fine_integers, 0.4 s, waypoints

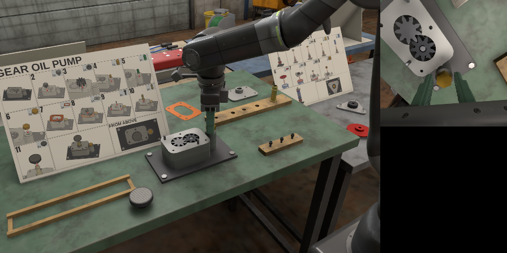R 502 189 930, 0 0 -100, 83 -56 0, 35. Camera -122 593 1401, 74 -40 -54, -49 -87 -3
50202,18941,92988,27716,14720,-13,3544

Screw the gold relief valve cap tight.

50220,18923,92947,17989,25720,-20,3544
